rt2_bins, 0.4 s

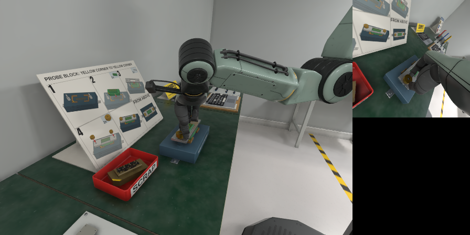R 490 299 85, -1 -1 -100, 59 -81 0, 1, tips 9 43 146, 21 73 149, 8 54 77, -13 51 69. Camera 206 703 353, 56 -72 -40, -78 -62 3

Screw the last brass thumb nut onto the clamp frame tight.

0 128 128 129 128 128 128 214 126 98 135 124 156 135 128 127 137 128 127 135
